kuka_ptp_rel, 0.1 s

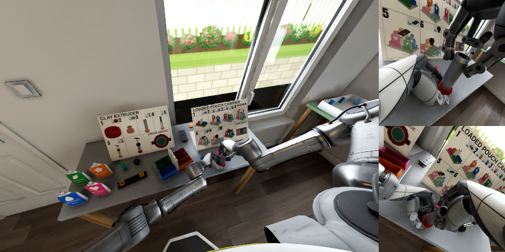R joints 59 77 -112 125 -3 -48 109, 498 -312 102, 0 -1 -100, 100 8 0, 34, tips 14 25 134, 25 76 135, 7 76 135, -11 43 71. L joints 27 -5 -66 63 3 -16 89, 501 -312 17, -21 -80 -57, -97 25 0, 26, tips 13 -19 134, 17 -75 136, 7 -48 68, -11 -47 60. Torso joints 840. Camera 135 -22 743, 71 -16 -69, -22 -98 0

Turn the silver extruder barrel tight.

R: PTP_REL {A1 0.98, A2 0.91, A3 -0.40, A4 -3.33, A5 -2.51, A6 11.03, A7 -6.33}
R: GRIP(34.2)
L: GRIP(10.7)
